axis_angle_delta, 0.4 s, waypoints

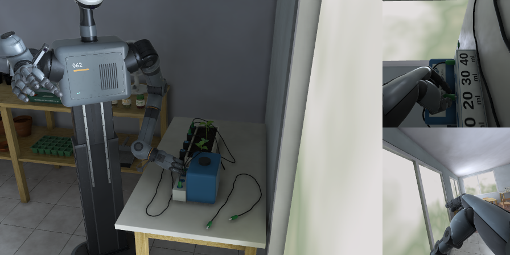R 504 -207 636, 72 51 -47, 69 -58 44, 96, tips 17 -13 122, 29 106 123, 6 107 125, -18 107 121. L 226 325 83, 8 83 -55, -95 -11 -30, 0, tips 15 -35 123, 25 -59 125, 6 -45 63, -14 -43 56. Base. Camera 1576 -242 997, -82 37 -43, 41 91 1

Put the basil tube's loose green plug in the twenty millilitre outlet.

right position: 0.0 0.1 0.0
left position: 0.0 0.0 0.0; rotation: -0.26 0.96 0.15 0.2; gripper: 0.5; thumb: 0.1 0.4 0.0; index: 0.0 -0.4 0.0; middle: 0.0 0.0 0.0; ring: 0.0 0.0 0.0
base: 0.0 0.0 0.0
